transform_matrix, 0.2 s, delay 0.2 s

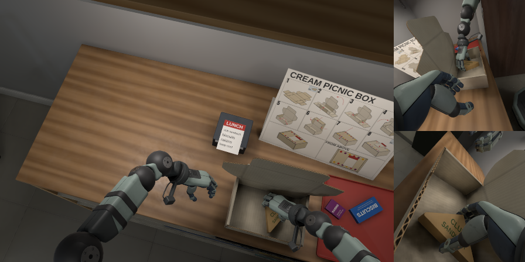R 553 -63 884, -1 1 -100, 50 87 0, 60, tips 12 -3 105, 18 71 106, 3 68 106, -10 66 102. L 521 173 999, -37 -21 -91, -50 87 0, 37, tips 13 -15 104, 18 -64 105, 3 -64 105, -10 -64 102. Base. Camera 353 148 1952, 36 9 -93, 25 -97 0
right matrix: -0.867 0.499 -0.007 0.553 0.499 0.867 0.006 -0.063 0.010 0.002 -1.000 0.884; gripper: 0.060; thumb: 0.012 -0.003 0.105; index: 0.018 0.071 0.106; middle: 0.003 0.068 0.106; ring: -0.010 0.066 0.102
left matrix: -0.787 -0.496 -0.368 0.521 -0.449 0.868 -0.211 0.173 0.424 -0.001 -0.906 0.999; gripper: 0.037; thumb: 0.013 -0.015 0.104; index: 0.018 -0.064 0.105; middle: 0.003 -0.064 0.105; ring: -0.010 -0.064 0.102
base: 0.000 0.000 0.000

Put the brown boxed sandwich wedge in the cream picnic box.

right matrix: -0.867 0.499 -0.005 0.553 0.499 0.867 0.006 -0.062 0.008 0.002 -1.000 0.883; gripper: 0.064; thumb: 0.012 -0.005 0.105; index: 0.018 0.073 0.106; middle: 0.003 0.071 0.106; ring: -0.010 0.068 0.102
